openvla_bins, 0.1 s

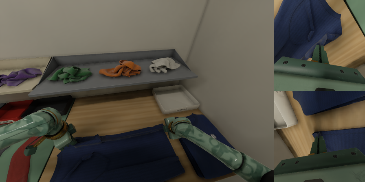R 190 245 606, -9 38 92, 17 92 -36, 3. L -315 251 452, -1 72 70, -65 -53 54, 3. Base. Head 0 40. Camera 640, 0 -76 -64

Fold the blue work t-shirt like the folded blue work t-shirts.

128 132 127 132 129 127 14 129 138 127 126 134 131 13 128 128 128 128 128
